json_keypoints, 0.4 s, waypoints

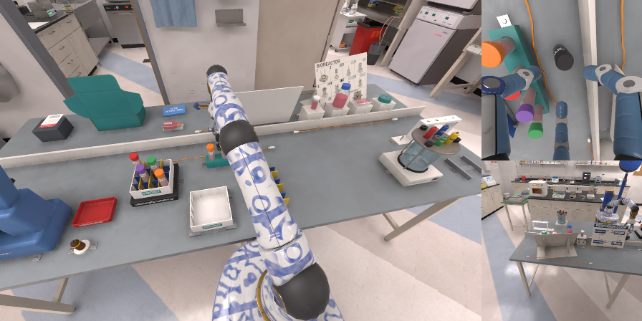R 714 84 150, 14 2 -99, 73 -68 9, 62, tips 0 -39 147, 34 19 146, -34 19 146. Base. Head -12 48. Camera 18 135 691, 66 -14 -74, -21 -98 0
{"arm": {"points": [697.0, 81.4, 269.0, 684.1, 111.5, 146.6, 743.5, 56.0, 153.9], "thumb": [0.0, -38.7, 146.7], "index": [33.8, 19.2, 146.4], "middle": [-33.7, 19.3, 146.4]}, "base": [0.0, 0.0, 0.000], "head": [-0.209, 0.837]}

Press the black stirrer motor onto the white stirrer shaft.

{"arm": {"points": [713.4, 89.9, 242.3, 701.5, 120.8, 119.9, 760.8, 64.7, 127.4], "thumb": [0.0, -38.6, 146.5], "index": [33.9, 19.1, 146.3], "middle": [-33.6, 19.4, 146.2]}, "base": [-0.3, -0.2, 0.000]}
